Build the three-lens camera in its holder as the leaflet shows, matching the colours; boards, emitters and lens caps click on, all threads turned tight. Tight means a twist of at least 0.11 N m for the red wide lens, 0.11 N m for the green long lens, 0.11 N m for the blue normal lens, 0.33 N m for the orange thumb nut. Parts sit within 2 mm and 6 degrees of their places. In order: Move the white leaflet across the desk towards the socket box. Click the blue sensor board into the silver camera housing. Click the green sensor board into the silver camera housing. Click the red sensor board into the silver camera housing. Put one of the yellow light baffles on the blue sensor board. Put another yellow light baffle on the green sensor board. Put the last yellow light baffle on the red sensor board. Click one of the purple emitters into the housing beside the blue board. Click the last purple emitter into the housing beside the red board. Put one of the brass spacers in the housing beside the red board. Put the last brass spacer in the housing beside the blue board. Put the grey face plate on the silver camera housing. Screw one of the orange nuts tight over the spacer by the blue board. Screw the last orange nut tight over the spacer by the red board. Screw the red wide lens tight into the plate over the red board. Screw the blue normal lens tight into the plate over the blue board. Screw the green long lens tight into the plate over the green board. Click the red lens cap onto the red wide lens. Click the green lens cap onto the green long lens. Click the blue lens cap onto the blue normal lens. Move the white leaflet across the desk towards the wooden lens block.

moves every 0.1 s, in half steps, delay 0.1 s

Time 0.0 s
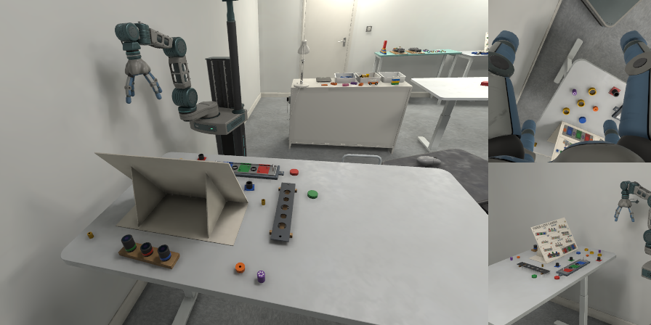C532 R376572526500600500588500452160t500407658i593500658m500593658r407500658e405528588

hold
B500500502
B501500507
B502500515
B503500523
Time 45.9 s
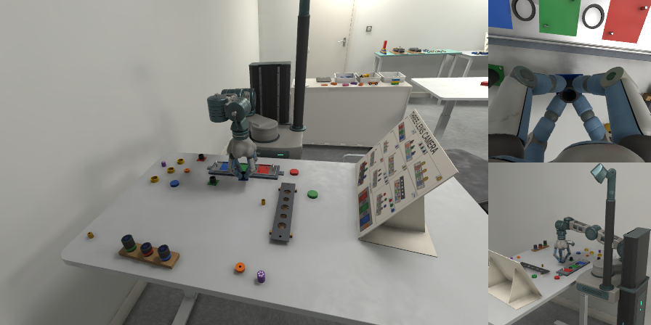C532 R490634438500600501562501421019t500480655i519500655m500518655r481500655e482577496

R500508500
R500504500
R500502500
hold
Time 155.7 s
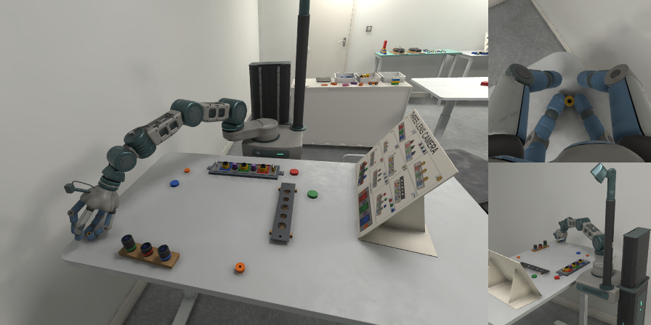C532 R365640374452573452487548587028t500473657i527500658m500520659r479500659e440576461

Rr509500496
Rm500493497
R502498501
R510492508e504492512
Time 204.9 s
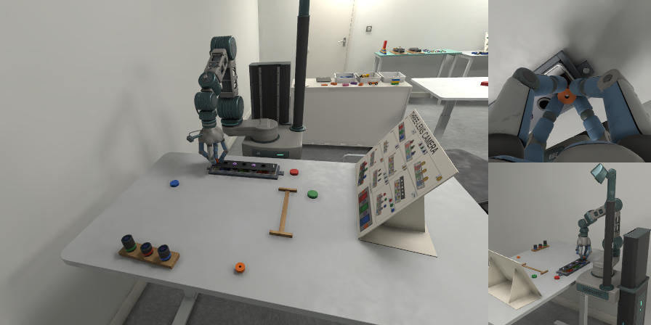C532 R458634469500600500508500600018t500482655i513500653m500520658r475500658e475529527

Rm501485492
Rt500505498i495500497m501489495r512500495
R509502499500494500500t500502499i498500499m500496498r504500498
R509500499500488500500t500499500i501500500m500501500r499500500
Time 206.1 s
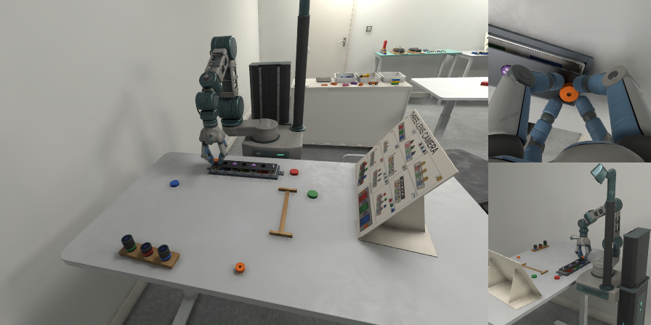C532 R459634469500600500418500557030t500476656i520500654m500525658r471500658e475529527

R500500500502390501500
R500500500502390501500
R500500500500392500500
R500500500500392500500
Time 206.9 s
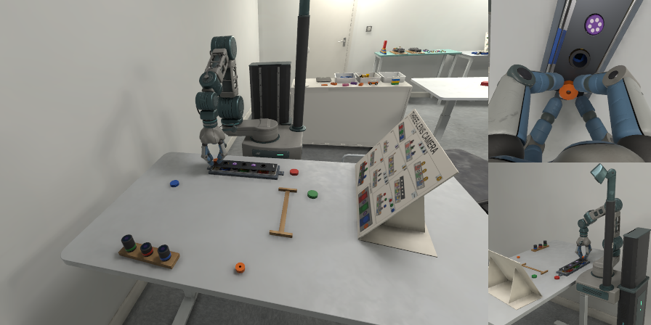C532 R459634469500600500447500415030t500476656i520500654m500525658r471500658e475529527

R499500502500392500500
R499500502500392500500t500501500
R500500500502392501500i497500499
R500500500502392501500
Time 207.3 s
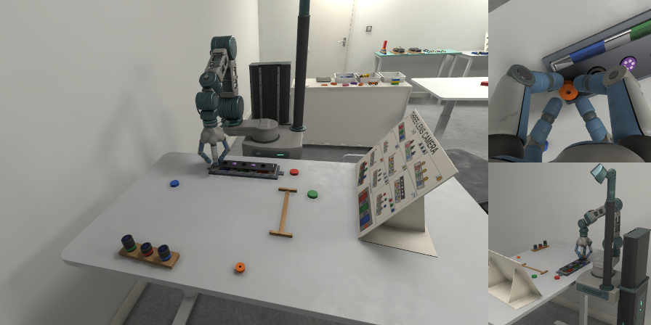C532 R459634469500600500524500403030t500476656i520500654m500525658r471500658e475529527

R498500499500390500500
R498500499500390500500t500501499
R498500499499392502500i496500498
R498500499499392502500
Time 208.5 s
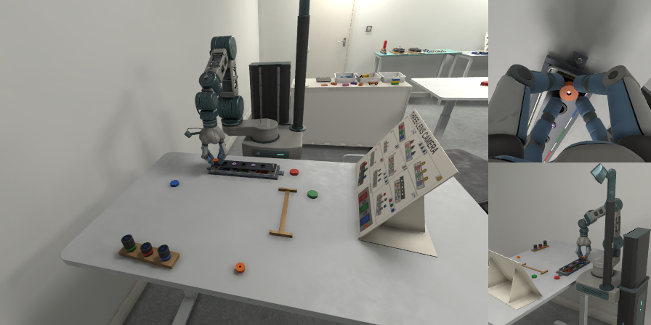C532 R459634470500600500551500586031t500476655i520500654m500526658r472500658e475529527

hold
R503500499500500500500
hold
Rt500501502i505500503m500493499r505500500
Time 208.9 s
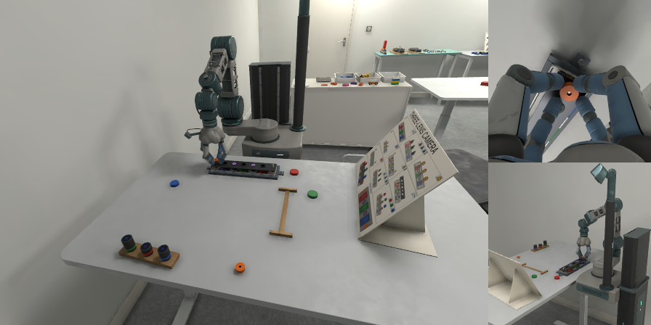C532 R459634470500600500547500588031t500476655i520500654m500526658r472500658e475529528

R503502499500504500500t500506502i507500503
R501502498500512500500t500502502r505500500
R500502500500526500500t500504500m500497500r505500500
R500502500500544500500t500499500i502500501m500500499r505500500
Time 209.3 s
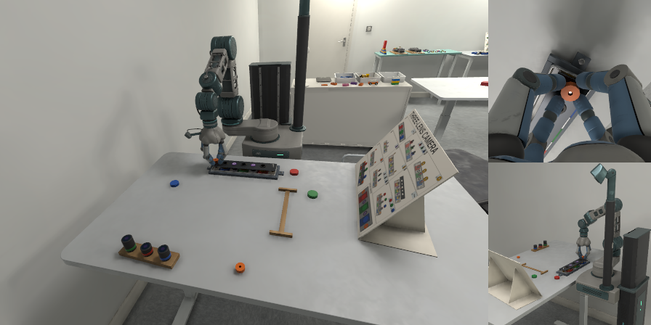C532 R459634469500600500552500585023t500479658i526500657m500521658r477500658e475529527

R500502500500572500500t500503499i498500500m500496499r503500499
R500502500500596500500t500506497i492500497m500491496r507500496
R500502500500606500500t500510495i486500494m500485493r512500493
R500500500500608500500t500510495i487500494m500485492r512500493
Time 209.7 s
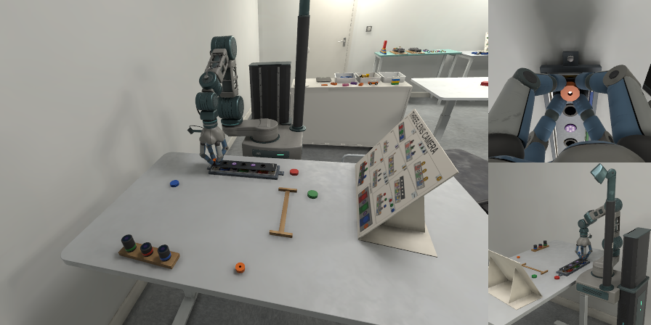C532 R459634469500600500590500544020t500480657i522500656m500519657r481500656e475529527

R500500500500610500500i491500496
R500500500500610500500m500486493r510500495
R502500501500608500500e496500500
R502500501500608500500
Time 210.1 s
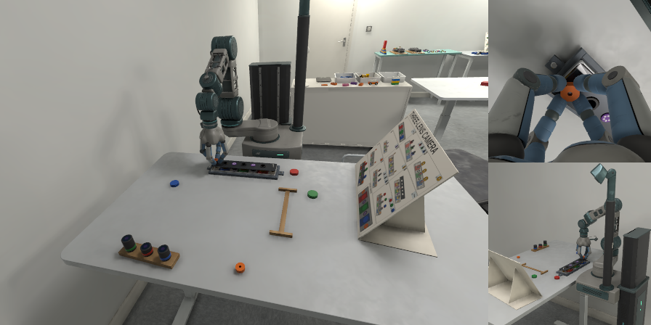C532 R459634469500600500594500465019t500481657i521500655m500519657r482500656e476529527

R502500501500610500500
R501500498500610500500
R501500498500610500500
R502500501499610497500i489500495m500487494r506500497
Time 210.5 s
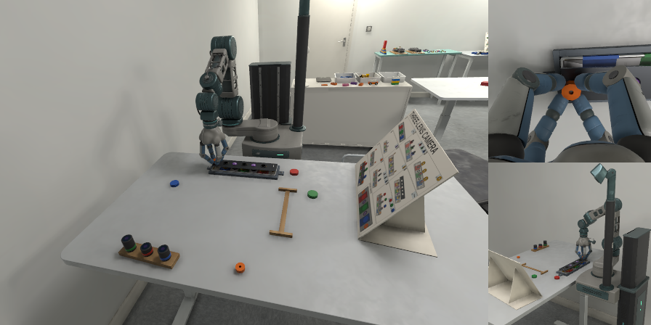C532 R458634469499600500530500405021t500478658i526500657m500518656r487500654e476528527

R510502502499610497500m500487494r506500497
R519502501501610498500e496502500
R519502497501612498500
R517502496499608497500
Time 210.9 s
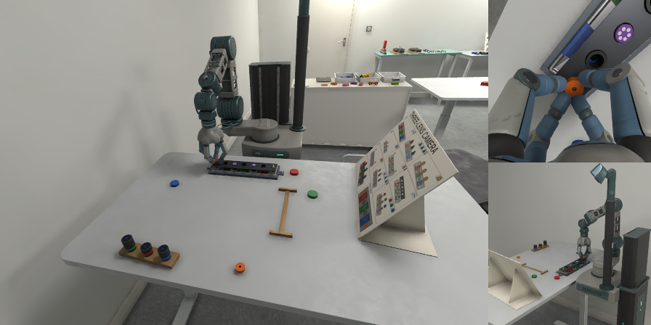C532 R457634470499600500451500413013t500482656i529500658m500515655r490500652e475529527

R516502492499608497500
R514502488498608499500
R512502486498606499500
R509504484498606499500
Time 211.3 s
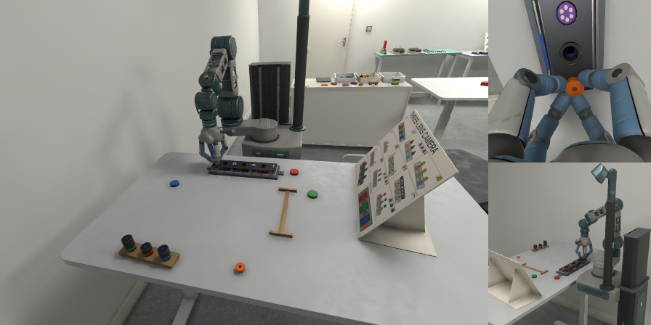C532 R458634472500600501403500475013t500483656i529500658m500515655r490500652e476529528

R505504483497608501500
R501504481497610501500
R499504482497610501500e493502495
R494504482497610501500
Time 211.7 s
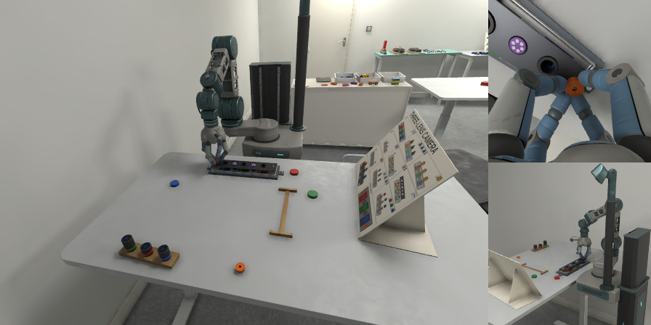C532 R460634471500600502410500544013t500483656i529500658m500514655r490500652e476529527

R491506485496610500500
R488506486497610501500
R488504488497610501500
R484504491497604501500
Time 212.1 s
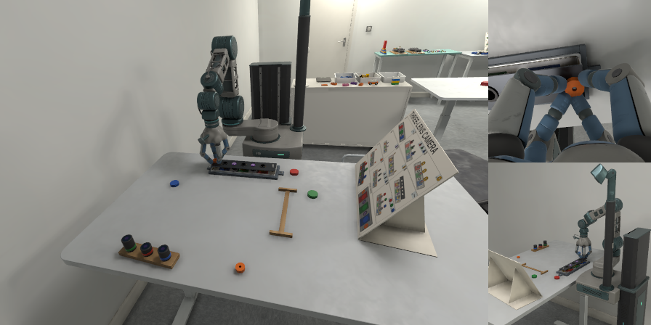C532 R461634470501600501478499598013t500482656i529500658m500514655r490500652e476529527

R483504495497568501500
R484504498499528502500
hold
hold
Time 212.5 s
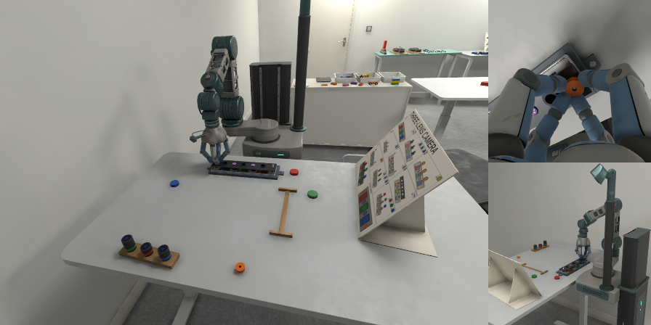C532 R461634469501600501508499600013t500482656i529500658m500515655r490500652e476529527

R481502499497498501500t500506497i486500495m500493496r501500499
R481500499497490501500t500502499i495500499m500497499
R483500499499476502500t500499500i501500500m500501500r499500500
R484500498499458502500t500497500i503500500m500503500r497500500
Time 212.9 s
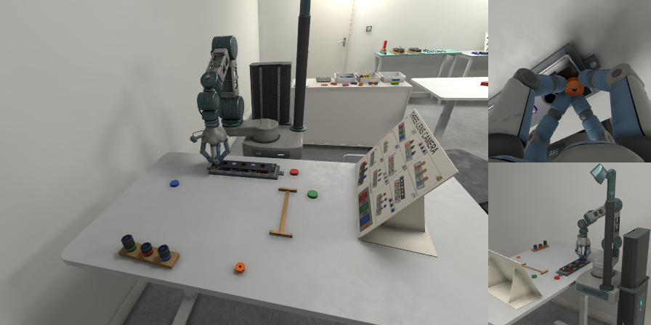C532 R461634470501600500502500600015t500481656i529500658m500516655r489500652e476529527

R486500496500430500500t500496500i506500500m500504500r496500500
R491500496500404500500t500493500i503500500m500507500r491500502
R496502498500392500500i498500500m500508501r489500503
R498502499500390500500t500496501i495500500m500508501r488500504
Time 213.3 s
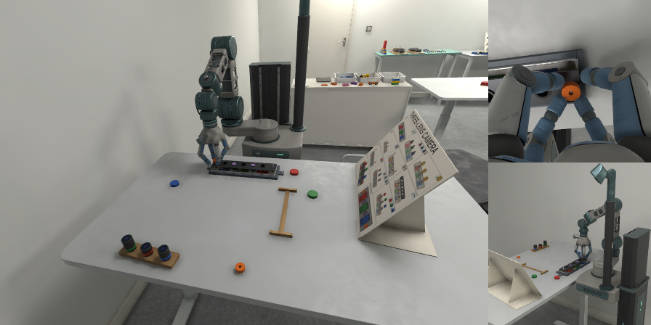C532 R459634469501600501440500580032t500474657i532500658m500525656r478500655e475529527

R500500500498390499500m500503501r492500503
R500500500498392499500r498500501
R500500500500392500500
R500500500500392500500
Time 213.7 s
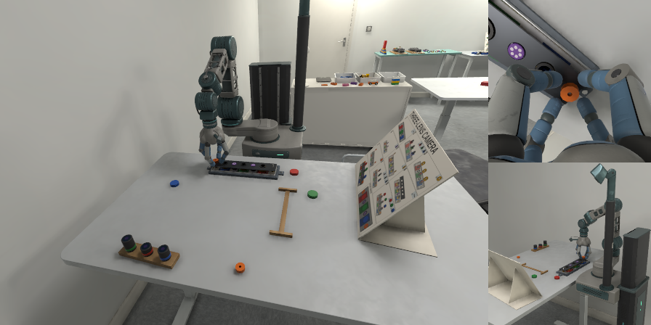C532 R459634469501600500401501512036t500473657i528500658m500528657r471500658e475529527

R500500500500392500500t500499500
R499500502500392500500t500498500
R500500500499392502500t500499500
R500500500499392502500
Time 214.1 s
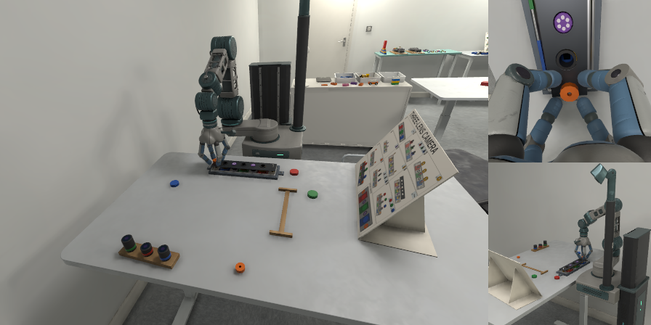C532 R459634469500600500416500445037t500472657i528500658m500528657r472500657e475529527

R500500500500392500500
R500500500502392501500
R500502500502392501500
R502500501500392500500i501500500
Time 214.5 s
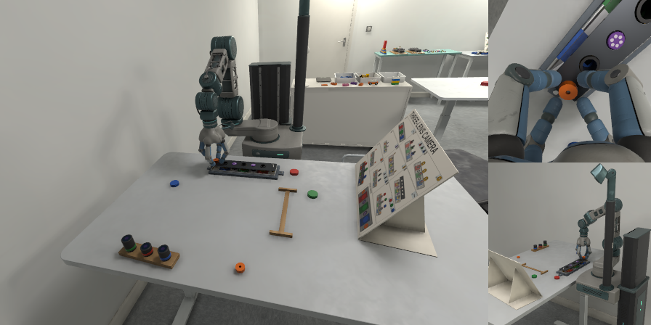C532 R459634469500600500481500402037t500472657i527500658m500528657r472500657e475529527

R500500500500394500500
R500500500500392500500
R501500498500392500500
R500500500499392502500
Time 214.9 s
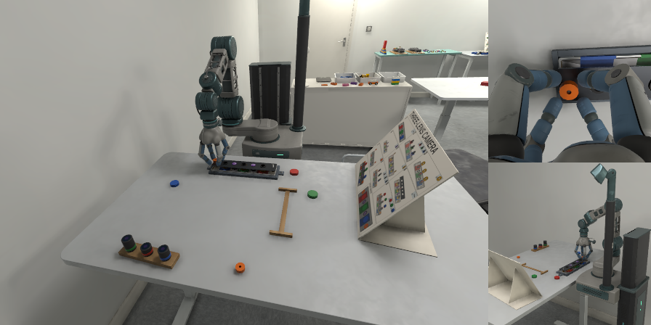C532 R459634469500600500558500418037t500472657i528500658m500528657r472500657e475529527

R500500500499392502500
R500500500502392501500
R500500500502392501500
R500500500500392500500
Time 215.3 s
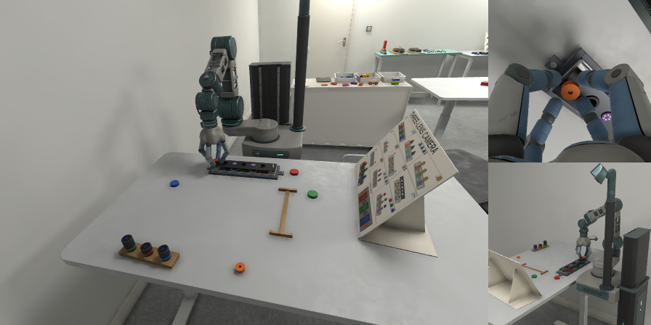C532 R459634469500600500599500484036t500472657i528500658m500527657r472500657e475529527

R500500500500392500500
R500500500500392500500
R500500500500392500500
R500500500500400500500
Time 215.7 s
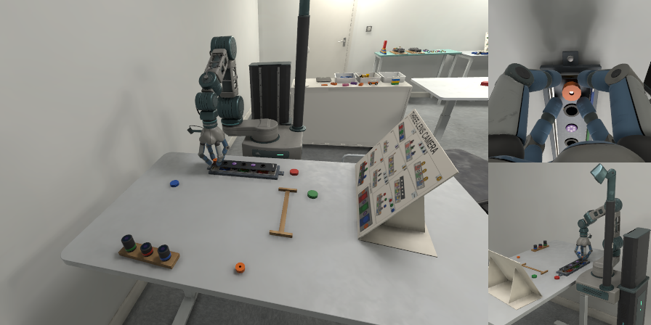C532 R459634469500600500580500560037t500472657i528500658m500527657r472500657e475529527

R500500500500438500500
R500500500500478500500
hold
hold
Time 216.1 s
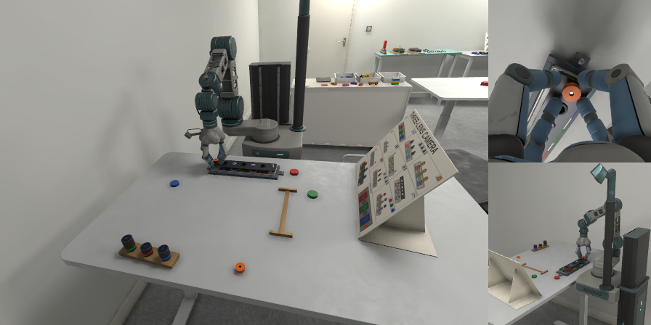C532 R459634469500600500552500586037t500472657i528500658m500527657r472500657e475529527

R500500500500504500500t500506500i495500500m500495500r506500500
R500502500500510500500t500510500r510500500
R500502500500526500500t500505500i495500500m500495500r505500500
R500502500500544500500t500505500i495500500m500495500r505500500
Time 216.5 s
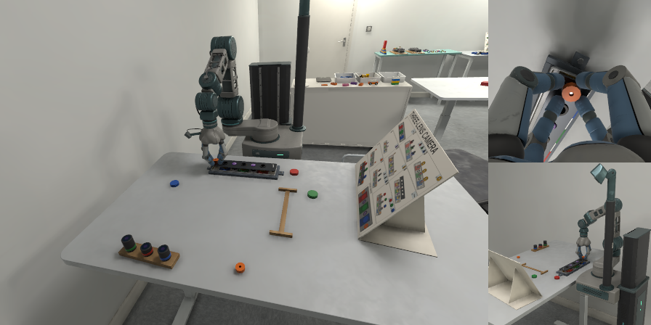C532 R459634469500600500557500582026t500479657i524500658m500524657r478500658e475529527

R500502500499572502500i495500500m500495500r503500500
R501502498499598502500t500504498i494500497m500494497r507500497
R501504498500610500500t500511493i482500490m500482490r518500490
R501504498500612500500t500513492i480500488m500480488r520500488
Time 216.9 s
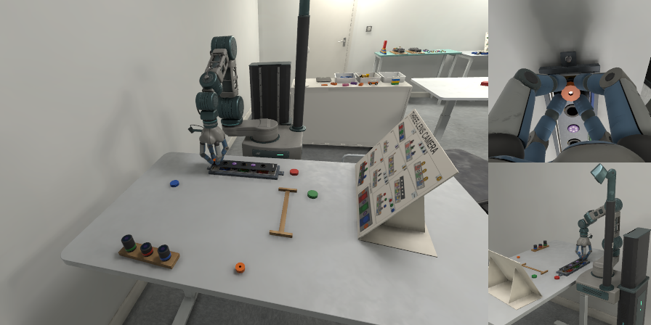C532 R459634470500600500593500538021t500481657i521500657m500521657r481500657e476529527

R501502498500612500500t500514493i478500488m500478488r521500488e495502502
R501500498498612499500t500518490i472500483m500473483r527500483
R502500501498612499500m500472483r528500483
R502500496500612500500t500518490i472500482m500472482r528500482
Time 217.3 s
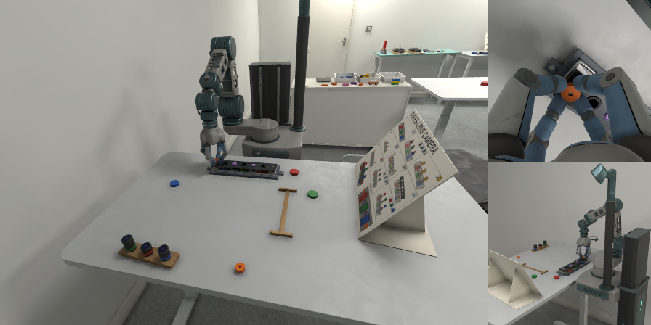C532 R459634470500600500591500457018t500482656i520500656m500520656r482500656e475529527

R501500498500612500500
R500500500500612500500
R500500500500612500500
R501500498500612500500
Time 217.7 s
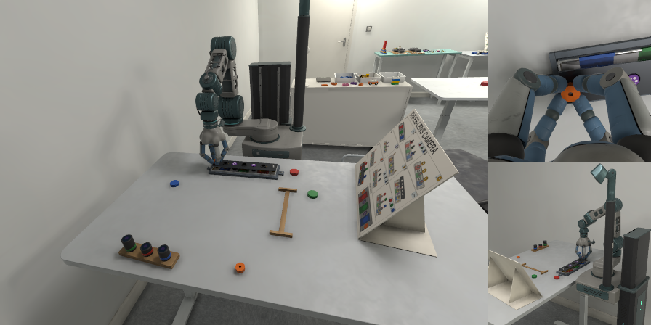C532 R459634470500600500530500405018t500482656i519500656m500519656r482500656e475529527

R501500498500612500500
R499500497500612500500
R499500497500612500500
R499500497499612502500
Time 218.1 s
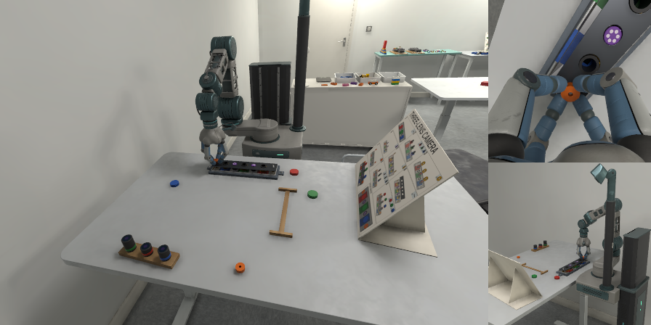C532 R459634470500600501441501419018t500482656i519500656m500519656r482500656e475529527

R499500497499612502500
R499500497500612500500
R499500497498612499500e496500500
R497500497499612502500
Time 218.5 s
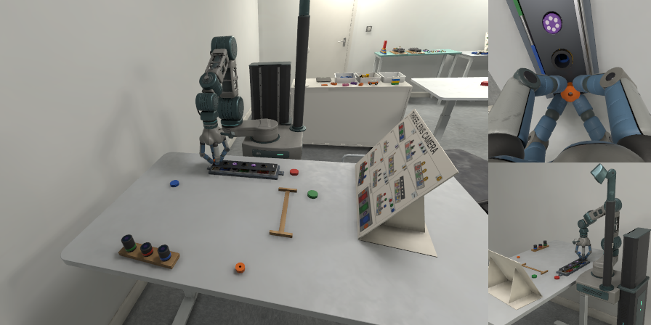C532 R459634470500600501402501478018t500482656i519500656m500519656r482500656e476529526

R496500498499612502500
R499500497500612500500
R499500497498612499500
R498500499497606501500
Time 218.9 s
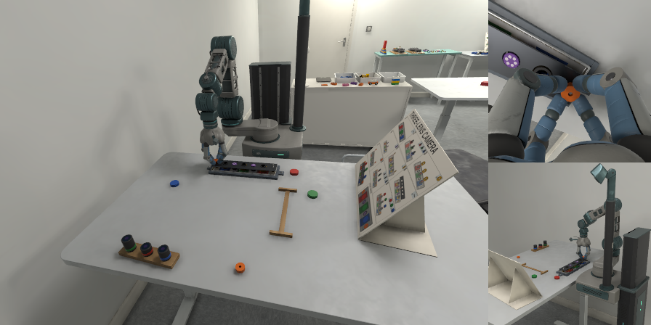C532 R459634470501600501418500557018t500482656i519500656m500519656r482500656e475529526

R498500499499566502500
R498500499500524500500
hold
hold
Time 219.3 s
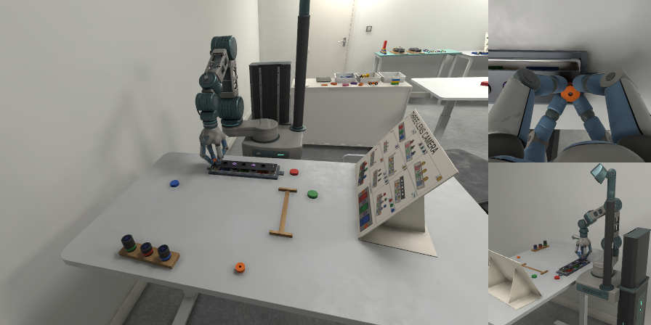C532 R459634469501600500446500584018t500482656i519500656m500519656r482500656e476528526

R498500499500520500500
R498500499500540500500
R498500499500550500500
R498500499499554502500
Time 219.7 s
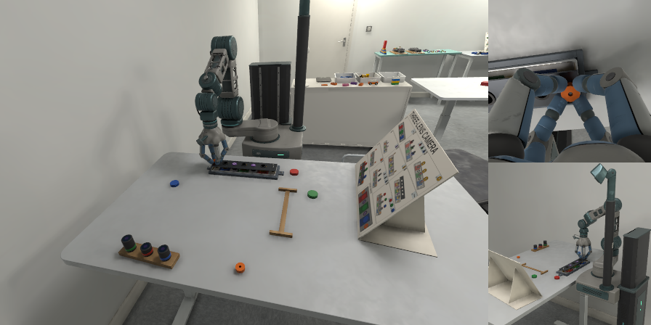C532 R459634469501600500463500593018t500482656i519500656m500519656r482500656e476528526

R498500499499558502500
R498500499500554500500e495500502
R498500499500534500500
hold
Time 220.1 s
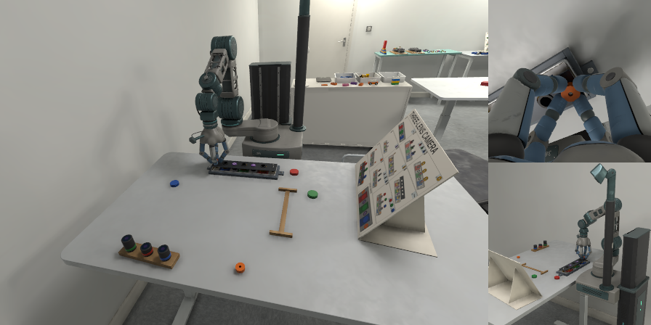C532 R459634469501600500500500600018t500482656i519500656m500519656r482500656e476528527

hold
hold
R500500500500496500500t500514493i479499488m500478488r522500487
R500498500500490500500t500505498i492500497m500492497r508500497
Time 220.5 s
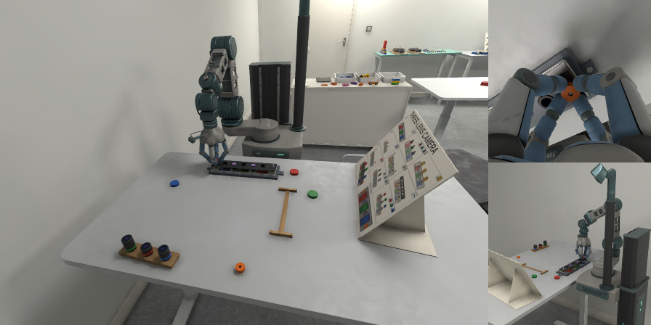C532 R459634469501600500502500600018t500482656i519500656m500519656r482500656e475529527

R500498500499476502500t500499500i501500500m500501500r499500500
R500498500499458502500t500497500i503500500m500503500r497500500
R500498500500434500500t500495499i504500499m500505499r495500499
R500500500500414500500t500493500i506500500m500506500r493500500
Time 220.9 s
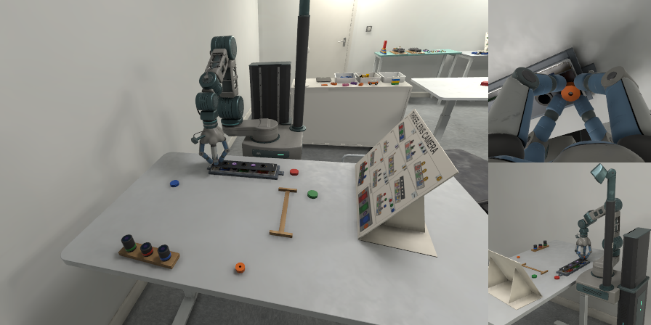C532 R459634469500600500479500598023t500480656i522500657m500522657r480500657e475529527

R500500500500406500500t500494501i504500501
R500500500500406500500i503500501m500502501r496500501
R500500500500406500500m500501501r498500501
R500500500500406500500t500499501
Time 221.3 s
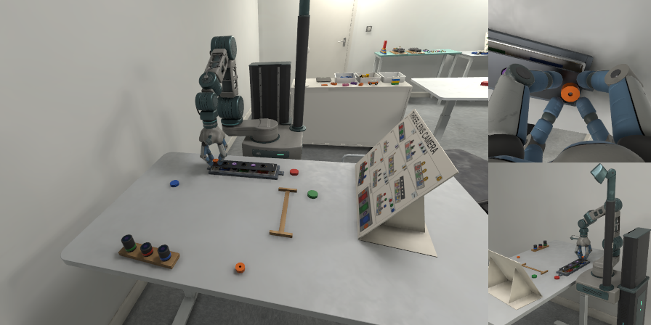C532 R459634469500600500422500562035t500473657i527500657m500527657r474500657e475529527

R500500500500404500500
R500500500502404501500
R500500500502406501500
R500500500500412500500
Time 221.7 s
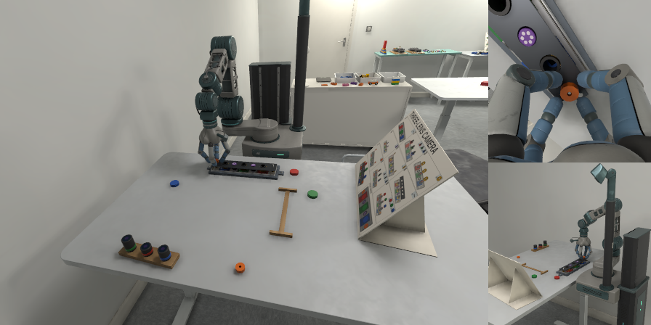C532 R459634469500600500400500496035t500474657i527500657m500528657r473500657e475529527

R500500500500444500500t500499500
R500500500500480500500
hold
hold
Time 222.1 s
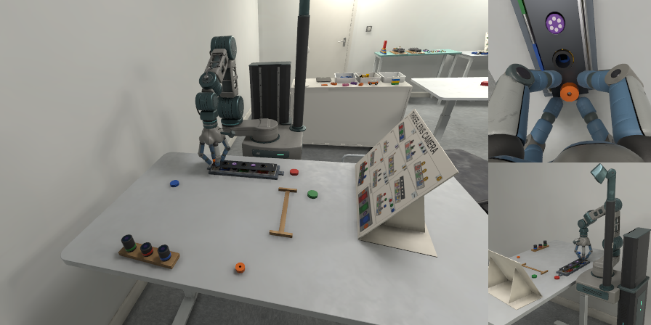C532 R459634469500600500407500463036t500472657i527500657m500528657r473500657e475529527

R500500500500504500500t500505500i496500500m500495500r505500500
R500502500500510500500
R500502500500526500500t500505500i496500500m500495500r505500500
R500502500500544500500t500505500i496500500m500495500r505500500
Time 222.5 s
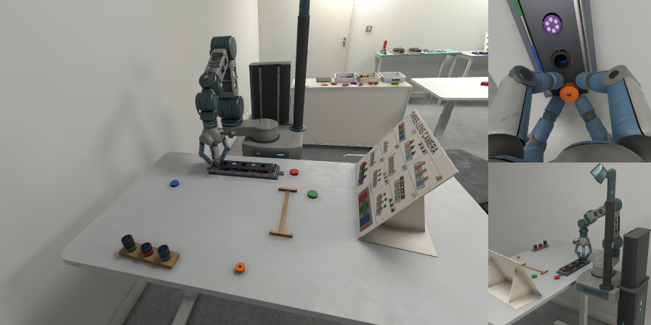C532 R459634469500600500405500469028t500477657i524500657m500524657r477500657e475529527

R500502500500570500500t500505500i496500500m500495500r505500500
R500504500500594500500i496500500r499500500
R500504500500606500500t500503498i495500498m500494497r506500497
R500504500500608500500t500511494i484500491m500482490r518500490
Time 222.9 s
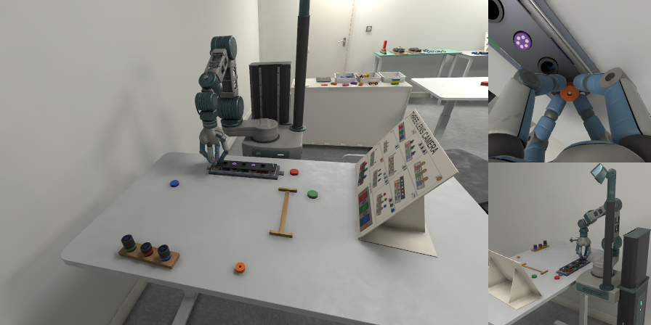C532 R459634469500600500406500534021t500481657i520500657m500521658r479500657e476528526

R500504500500608500500t500517490i475500485m500472483r528500484e495502502
R502502501500600500500t500518490i474500484m500471482r529500483
R502500501499564502500t500518490i474500484m500470481r529500482
Rr530500481
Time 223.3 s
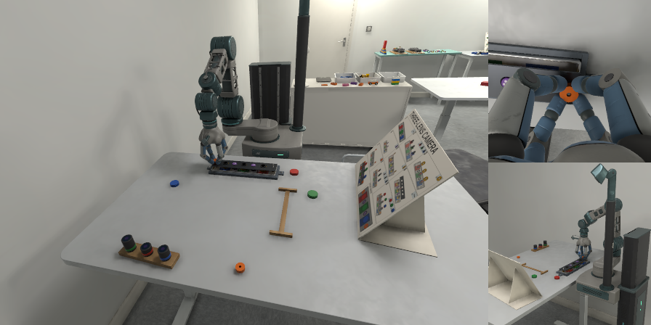C532 R459634470500600500444500583019t500482656i516500655m500520657r480500657e475529527

R503502499i477500485m500469479
hold
Rt500514493i483500490m499475486r525500487
Rt500505498i494500497m500491496r509500496
R503500499t500499500i501500500m500501500r499500500
R502498501499504497500t500497500i503500500m500503500r497500500
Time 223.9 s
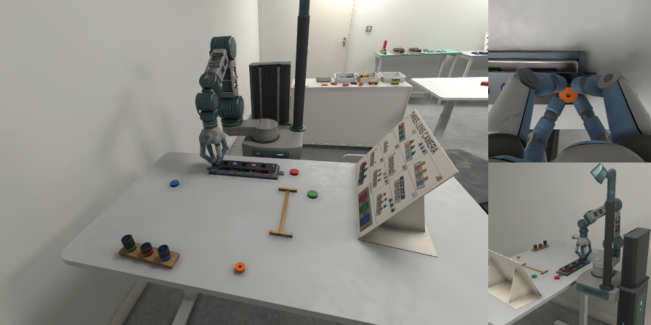C532 R459634469500600501446499584020t500482656i516500656m500520658r479500657e475529527

R500494500t500495500i504500500m500505500r495500500
R500480500t500486500i514500500m500513499r487500500
R502462494499500502500t500488501i514500501m500511500r491500501
R508454466496500505500m500507500r494500500
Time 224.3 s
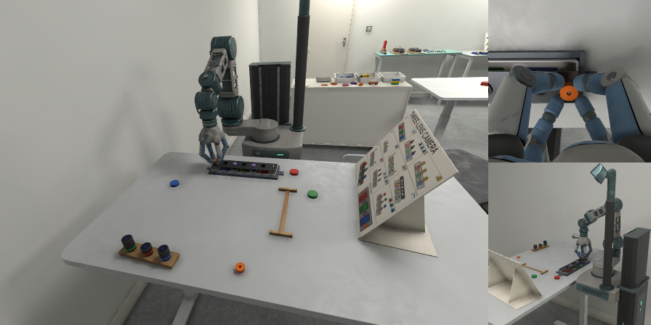C532 R459632469501600500448500585033t500475657i523500656m500527658r473500657e475529528

R514456436493500506500
R520470411491498507500r499500500
R523484399488498508500
R525494393485498509500
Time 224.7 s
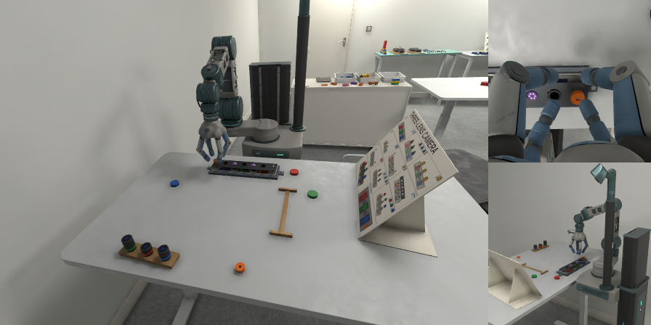C532 R461624457497600495447502585048t500467657i533500657m500533658r467500657e476529525

R525500393484498508500
R525504393482498506500
R523506393482498506500
R523504393482496506500
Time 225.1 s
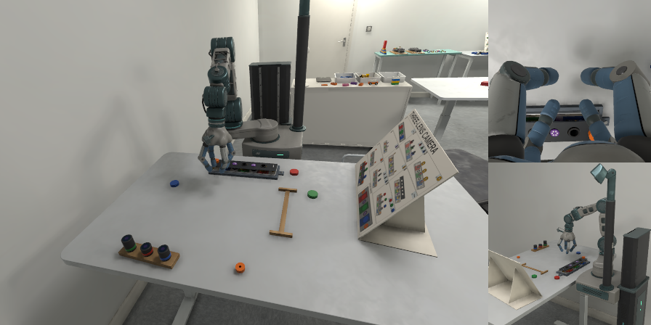C532 R467623434492598485446509584048t500467657i533500657m500533658r467500657e476529510

R523504393481496505500
R522504394481498503500
R522504394481498503500
R523504393481496503500
